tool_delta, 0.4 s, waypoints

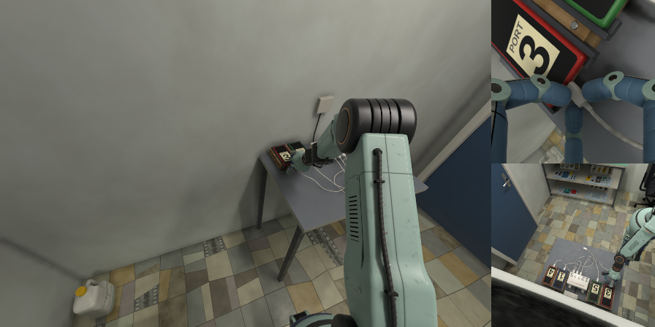R 229 664 665, -20 80 56, 26 60 -76, 14, tips 0 -11 129, 14 9 131, -15 10 132. Base. Camera 713, 0 70 71, 100 0 0

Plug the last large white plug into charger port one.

R500507487500500500506t500494503i501500501m500500501 B500500500
